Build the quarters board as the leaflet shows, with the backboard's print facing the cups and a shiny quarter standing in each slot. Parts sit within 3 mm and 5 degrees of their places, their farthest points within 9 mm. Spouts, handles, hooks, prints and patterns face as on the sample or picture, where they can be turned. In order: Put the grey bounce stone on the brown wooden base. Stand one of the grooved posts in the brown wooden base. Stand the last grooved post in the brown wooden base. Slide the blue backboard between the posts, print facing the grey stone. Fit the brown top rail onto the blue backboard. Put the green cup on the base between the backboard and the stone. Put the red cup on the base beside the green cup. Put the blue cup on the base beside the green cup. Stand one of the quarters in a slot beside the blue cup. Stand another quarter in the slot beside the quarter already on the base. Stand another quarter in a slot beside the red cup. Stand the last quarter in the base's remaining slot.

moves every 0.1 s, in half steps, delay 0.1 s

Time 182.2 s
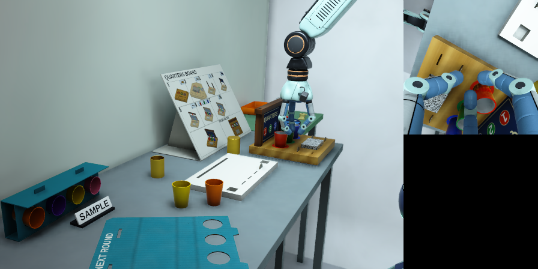C515 R567572538500600500413500550023t500480646i517510647m483509646e621449507

R429498435500498500500
R429508433
R431518435500498502500
R435528437
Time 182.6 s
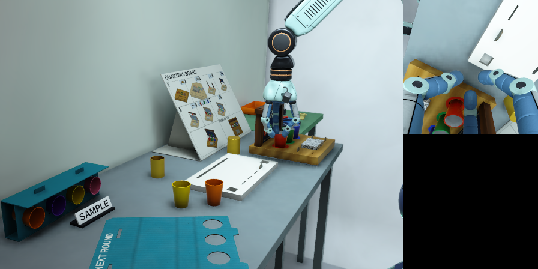C515 R552572524501600501413500549024t500480646i517510647m483509646e616451504

R445548447
R458560459498498502500
R475542478
R493516493
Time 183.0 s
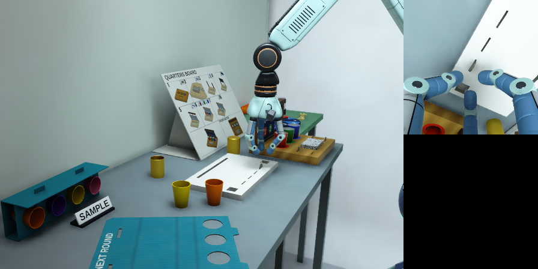C515 R541582513500600500412500548024t500480646i517510647m483509646e604457503

hold
hold
R500518502
R500534502
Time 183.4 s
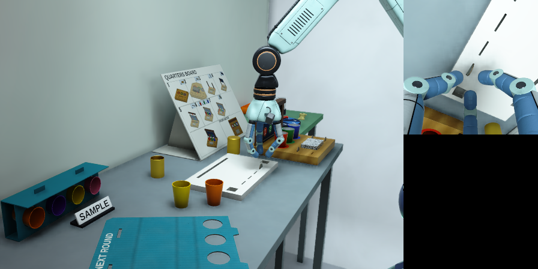C515 R541583513500600500412500547024t500480646i517510647m483509646e602458503

R500536502
R500528500
R500516500
R500510500
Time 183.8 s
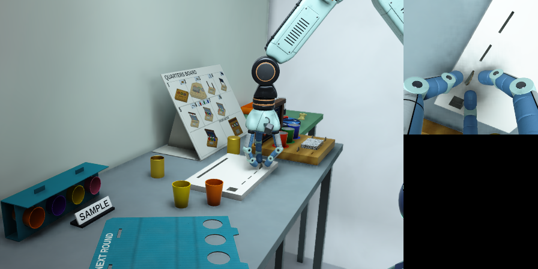C515 R541590513500600500412500548024t500480646i517510647m483509646e598461504

hold
hold
Rt500504500i496497500m504498500
hold
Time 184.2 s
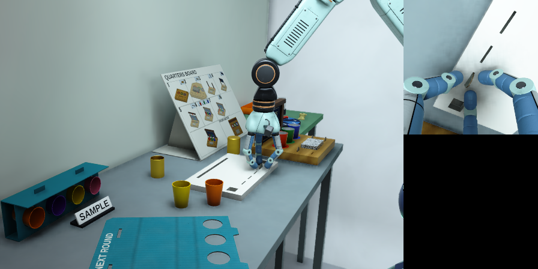C515 R541591513500600500412500547024t500480646i517510647m483509646e597462504

Rt500504500i495497500
Rt500504500i495498500m504498500
Rt500504500i495498500m504498500
Rt500504500i495497500m504498500
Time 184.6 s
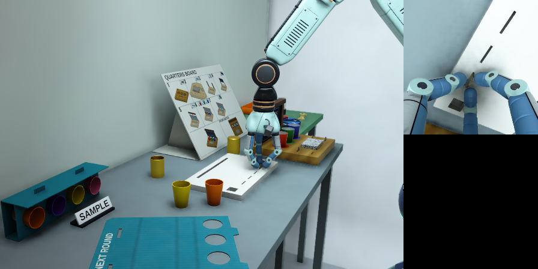C515 R541591513500600500412500547013t500485646i512507647m487507646e597462504

Rt500504500i495497499m504498500
Rt500504500i495497499m504498500
Rt500504500i495497500m504498500
Rt500499500i500499500m505497500
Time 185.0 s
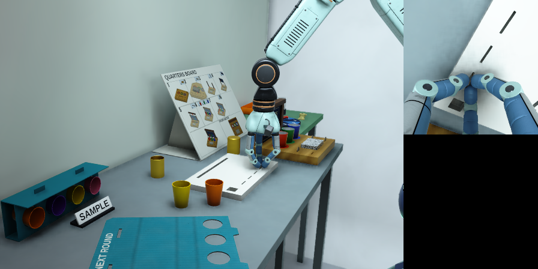C515 R541591513500600500412500547004t500489647i507505647m491505647e597462504

Rt500502499i497498498m503498498
Rt500506496i493495494m507495494
Rt500511495i488493492m511493492
Rt500510495i488493492m511493492
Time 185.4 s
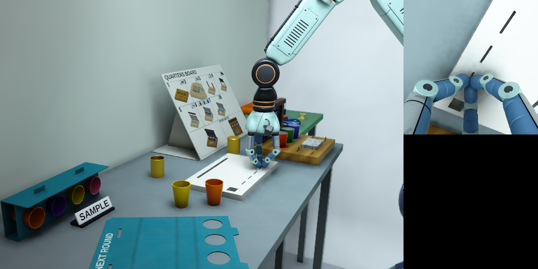C515 R541591513500600500412500547001t500490646i506504646m493504646e597462504

Rm511494493
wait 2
R500490500
R500478500
R500470500
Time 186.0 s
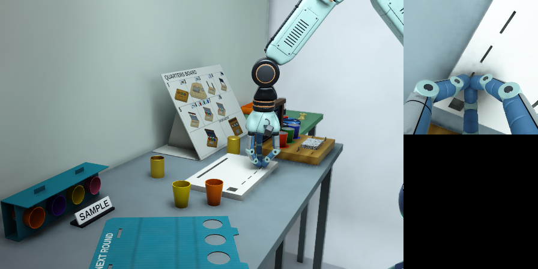C515 R541590513500600500412500547000t500491646i505504646m494504646e598462504

R502464500
R509440505
R521420511
R541424524500502498500
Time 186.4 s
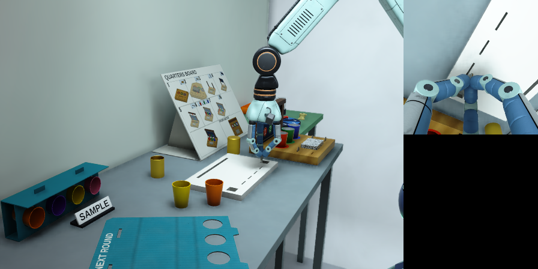C515 R541581514500600500412500547000t500491646i505504646m494504646e604457503

R561440536
R574468544500502500500
R582488547500502500500
R586504547500502498500
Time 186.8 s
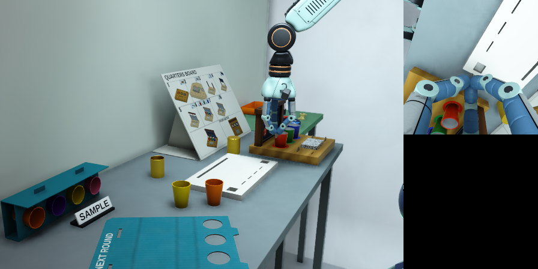C515 R554568521499600500413499548000t500491646i505504646m494504646e619449502

R586514549
R584524549500502498500
R580534545
R567552539
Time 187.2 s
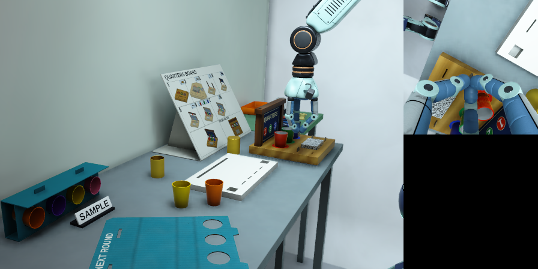C515 R572570531500600500413500550000t500491646i505504646m494504646e627446503

R550562530
R528544516
R509516505
hold
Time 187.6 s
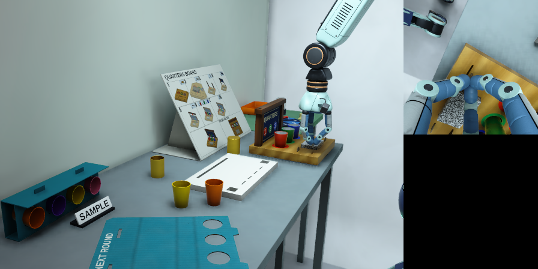C515 R583581537500600499413500550000t500491646i505504646m494504646e624448507

hold
hold
hold
R498508498500502500500
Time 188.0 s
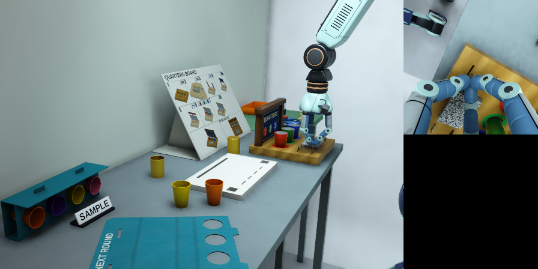C515 R584581537500600500413500550000t500491646i505504646m494504646e624448507

R499514496
R498514498
R498512500
R500512500
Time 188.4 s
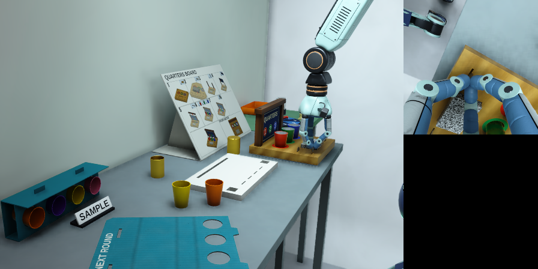C515 R583584537500600500414500551000t500491646i505504646m494504646e622449508

R500510500
hold
R500502498
hold
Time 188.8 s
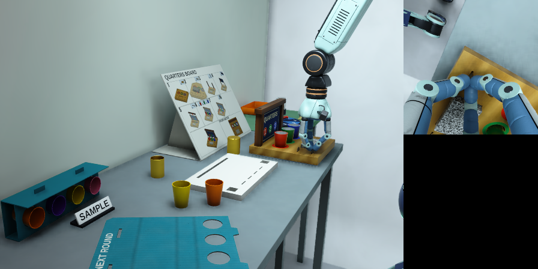C515 R583586537500600500414500551000t500491646i505504646m494504645e621450509

R500500500
hold
R500504500
R500508500t500507497i492495495m508495495
R500506500t500502499i497498499m503498499
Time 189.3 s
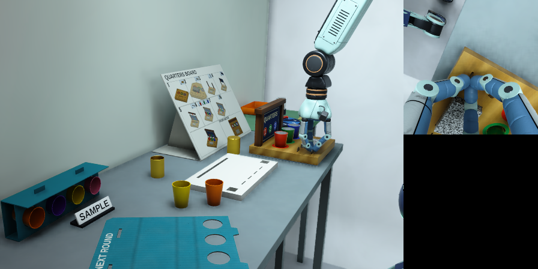C515 R583586537500600500414500551000t500491646i505504646m494504645e621450509

Rt500499500i501501500m499501500
Rt500497500i503502500m497502500
Rt500496499i504502499m496502499
hold
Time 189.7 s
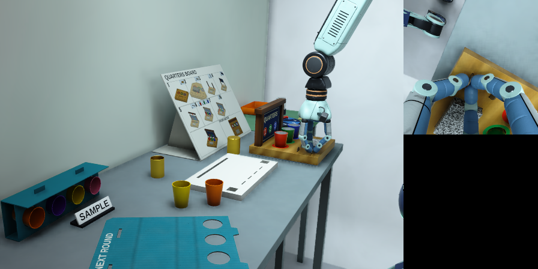C515 R583587537500600500414500551005t500488646i507505646m492505646e620450509

Rt500498500i504502500m497502500
Ri504502501m497501501
Rt500499501m497501501
R498500502m498501501
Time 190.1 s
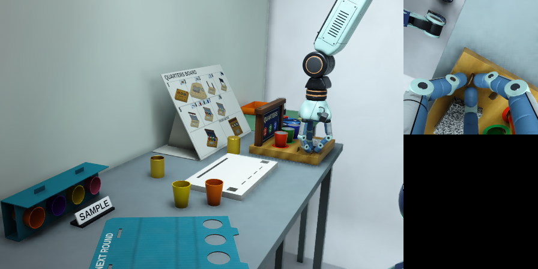C515 R583587537500600500414500551012t500485646i511507646m488507646e620450509

R495500503
R495500503i501500500
hold
hold
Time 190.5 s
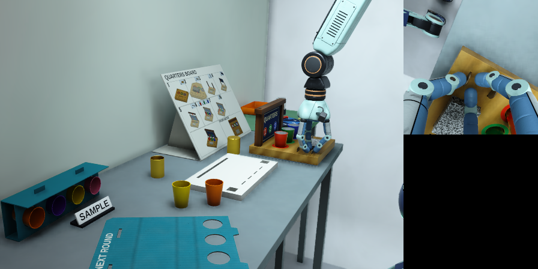C515 R582587537500600500414500551014t500485647i513508646m487507646e620450510

hold
R500488500
R500476500
R500464500
R500454498t500494500i506503500m494503500
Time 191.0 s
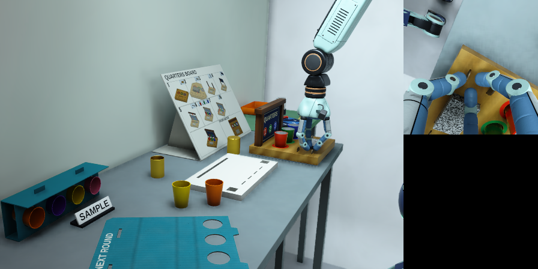C515 R582584537500600500414500551014t500485647i513508646m487507646e622449508

R505434497t500482500i516509500m484509500
R511416494t500479500i519511500m481511500
R524410487t500483500
R535414481
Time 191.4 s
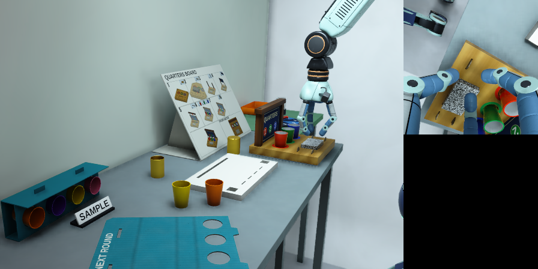C515 R584570537500600500414500551041t500470647i524514646m476514646e632445501

R538416477
R536424479
R524452487
hold
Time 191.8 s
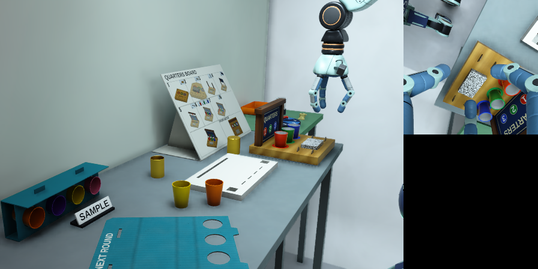C515 R591552532500600500414500551060t500462647i532519646m468519646e650441489

hold
R498500500
hold
R500500500
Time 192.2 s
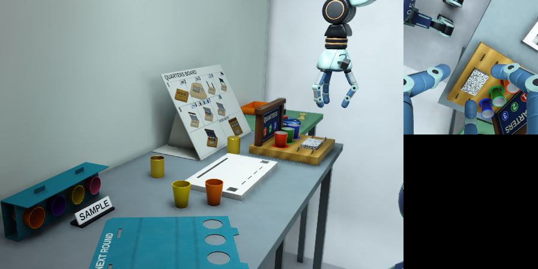C515 R592550532500600500414500551060t500462647i533519646m467519646e651441487

hold
hold
hold
hold
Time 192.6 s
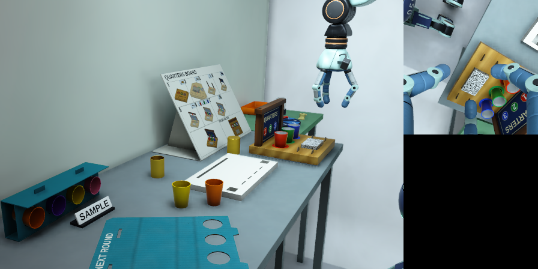C515 R592550532500600500414500551060t500462647i533519646m467519646e651441488

hold
hold
hold
hold
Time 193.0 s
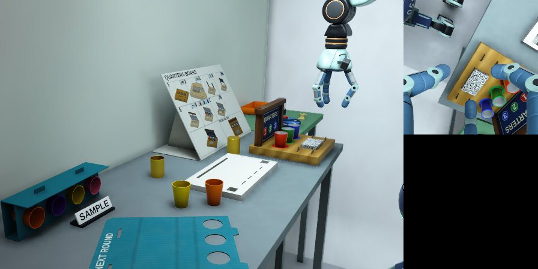C515 R592550532500600500414500551060t500462647i533519646m467519646e651441488

hold
hold
hold
hold
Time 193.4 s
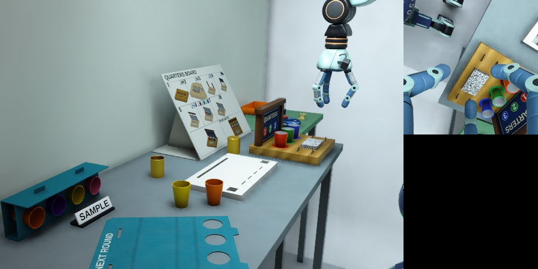C515 R592550532500600500414500551060t500462647i533519646m467519646e651441488

done
